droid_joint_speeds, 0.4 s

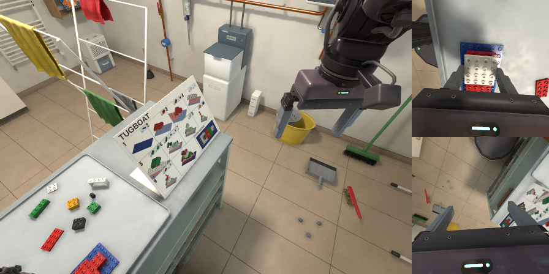R joints -14 141 40 120 -72 50 154, 387 -217 424, 0 0 -100, 0 100 0, 110. L joints 48 111 -104 136 -38 -24 65, 157 380 56, 0 0 -100, 60 80 0, 63. Torso joints 852. Base. Camera 131 -2 701, 66 -3 -75, -4 -100 0

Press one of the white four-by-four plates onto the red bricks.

[0.00, 0.00, 0.00, 0.00, 0.00, 0.00, 0.00, 0.00, -0.02, -0.09, -0.04, -0.07, 0.06, -0.03, 0.00, 0.52, 0.000, 0.000, 0.000, 0.000]
